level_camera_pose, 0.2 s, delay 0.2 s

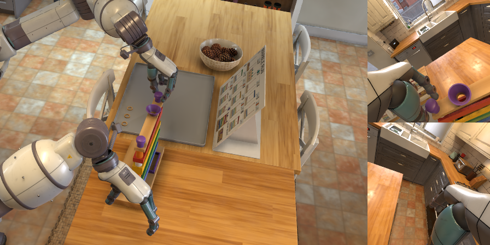R -12 1058 832, 0 100 0, 85 0 -52, 119, tips 21 -14 152, 30 130 154, 6 130 155. L 44 1042 1339, 0 100 0, -99 0 11, 2, tips 3 -42 153, 43 -73 156, 9 -56 87. Base. Camera 1345, 8 65 75, 99 -12 0
R497764458500600500585500448119t500500500i500500500m500500500 L511761585500600500401500511002t500500500i500500500m500500500 B500500500

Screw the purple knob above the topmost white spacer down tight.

L511760585500600500401500511019t518513500i482490500
